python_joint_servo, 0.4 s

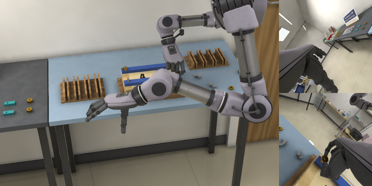R joints -28 15 119 50 -98 -101, 173 -240 111, 0 0 -100, -36 93 0, 9, tips 15 29 108, 22 62 109, 5 44 65, -12 42 58, -27 39 53. L joints -20 18 130 0 -50 0, 432 342 310, 41 23 -89, -91 21 -36, 96, tips 15 12 123, 26 -105 124, 5 -106 125, -16 -106 122, -40 -102 103. Torso joints 658. Base. Camera 282 1489 1264, 3 -81 -59, -100 -1 -3
right.servo_j([-0.487, 0.268, 2.070, 0.868, -1.716, -1.765])
right.gripper.move(0.009)
right.move_thumb(0.015, 0.029, 0.108)
right.move_index(0.022, 0.062, 0.109)
right.move_middle(0.005, 0.044, 0.065)
right.move_ring(-0.012, 0.042, 0.058)
right.move_little(-0.027, 0.039, 0.053)
left.servo_j([-0.352, 0.314, 2.270, 0.000, -0.868, -0.001])
left.gripper.move(0.096)
left.move_thumb(0.015, 0.012, 0.123)
left.move_index(0.026, -0.105, 0.124)
left.move_middle(0.005, -0.106, 0.125)
left.move_ring(-0.016, -0.106, 0.122)
left.move_little(-0.040, -0.102, 0.103)
torso.move(0.658)
base.move(0.000, 0.000, 0.000)

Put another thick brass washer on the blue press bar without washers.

right.servo_j([-0.469, 0.238, 2.010, 0.836, -1.700, -1.810])
right.gripper.move(0.000)
right.move_thumb(0.016, 0.032, 0.107)
right.move_index(0.021, 0.058, 0.107)
right.move_ring(-0.011, 0.041, 0.058)
right.move_little(-0.027, 0.039, 0.052)
